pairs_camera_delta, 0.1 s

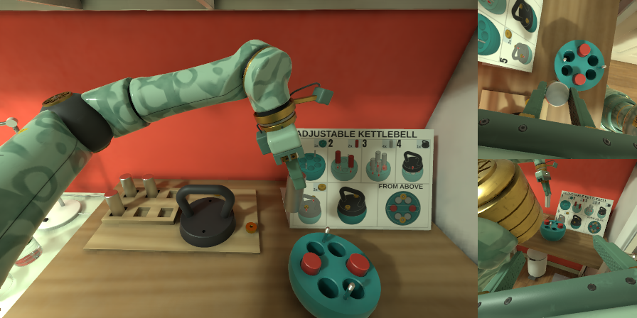R 322 300 -74, -23 -33 91, 89 -45 6, 110. L 117 34 404, 40 80 45, -7 52 -85, 35. Base. Head 22 31. Camera 501, 0 -86 -52

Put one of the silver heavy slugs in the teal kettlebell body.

R: position x=+0 y=+0 z=-1 rotation rx=+0.1 ry=+0.0 rz=+0.0 | L: position x=+47 y=+8 z=-16 rotation rx=+0.0 ry=+7.9 rz=+4.2 grip=-8
